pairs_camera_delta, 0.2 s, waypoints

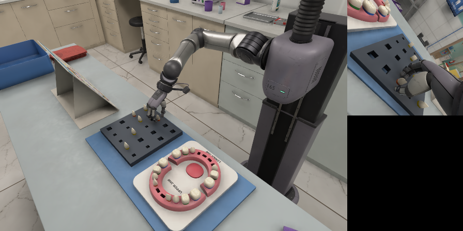R -63 6 936, 5 77 64, -76 44 -47, 26, tips 12 20 105, 20 58 106, 5 59 106, -9 34 55. Base. Camera 645, -5 -77 -64

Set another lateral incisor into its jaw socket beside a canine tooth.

position x=-2 y=+2 z=+1 rotation rx=+0.1 ry=+0.1 rz=+0.1 grip=-13 thumb thumb_x=+0 thumb_y=+7 thumb_z=+0 index index_x=+0 index_y=-7 index_z=+0 middle middle_x=+0 middle_y=-6 middle_z=+0 ring ring_x=+0 ring_y=+0 ring_z=+0 | base forward=+0 left=+0 turn_left=+0.0
